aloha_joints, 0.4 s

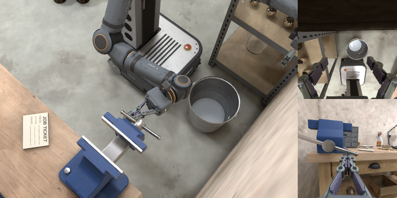R joints -3 37 102 -70 -105 79, 373 -593 890, -17 -95 26, -98 18 0, 0. L joints 49 -16 54 -11 -104 10, 623 74 714, 0 0 -100, 0 -100 0, 106. Torso joints 538. Camera 630 -816 1795, -26 32 -91, 75 66 2
[0.858, -0.279, 0.939, -0.187, -1.812, 0.168, 1.00, -0.060, 0.654, 1.782, -1.217, -1.836, 1.383, 0.00, 0.538]

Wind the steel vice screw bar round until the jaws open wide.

[0.859, -0.275, 0.934, -0.183, -1.808, 0.167, 1.00, 0.135, 0.713, 1.860, -1.204, -1.828, 1.121, 0.00, 0.539]
